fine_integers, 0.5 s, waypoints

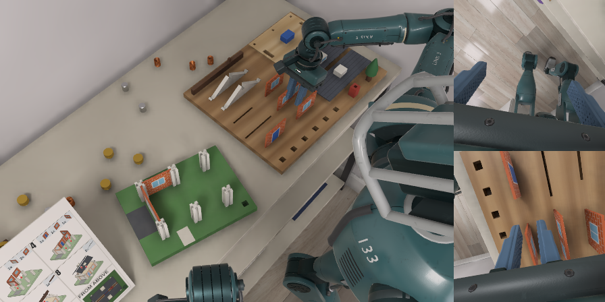R 263 -455 120, 11 15 -98, 81 -58 0, 21. L 349 187 261, 0 0 -100, 0 -100 0, 110. Base. Camera 295 368 1114, 10 -53 -84, -98 -18 0
26266,-45533,12044,-27137,-13890,-2482,2113,34913,18738,26130,31413,-1,2,11000,0,0,0

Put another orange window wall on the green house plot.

22416,-49124,10373,-26896,-14397,-2341,2113,34918,18740,26110,31416,1,1,11000,-7,7,0
